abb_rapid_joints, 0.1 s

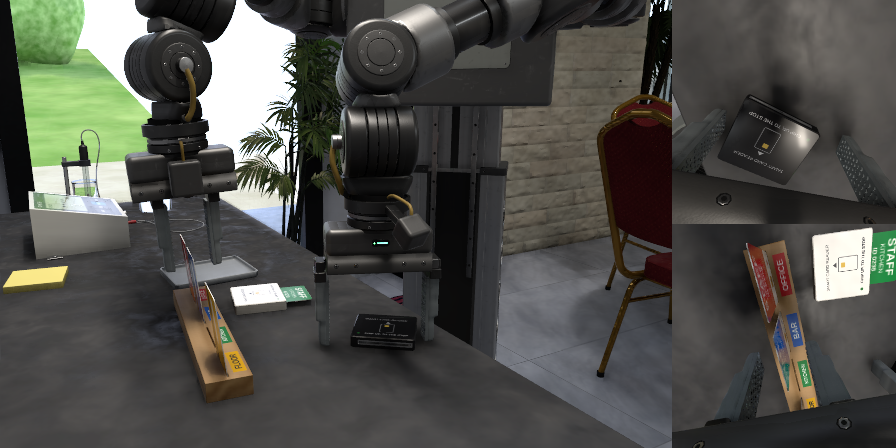R joints 99 16 -125 68 -61 23 107, 627 -212 892, -3 4 -100, -63 78 6, 40. L joints 87 -13 -124 48 -62 19 0, 597 -4 815, 1 0 -100, 39 -92 0, 104. Torso joints 735. Camera 1189 141 1085, -92 -30 -24, -30 95 -1
T_ROB_R: MoveAbsJ [99.4,15.5,-125.2,68.5,-61.2,23.0,106.6], vmax, fine, tool0;
T_ROB_R: g_MoveTo 40.4;
T_ROB_L: MoveAbsJ [87.4,-13.0,-123.5,48.3,-62.4,18.9,-0.2], vmax, fine, tool0;
T_ROB_L: g_MoveTo 104.0;
Set_torso [735.4];

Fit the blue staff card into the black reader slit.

T_ROB_R: MoveAbsJ [99.4,15.6,-125.2,68.5,-61.1,23.0,106.6], vmax, fine, tool0;
T_ROB_L: MoveAbsJ [88.0,-11.4,-122.4,53.1,-62.2,16.6,-0.2], vmax, fine, tool0;
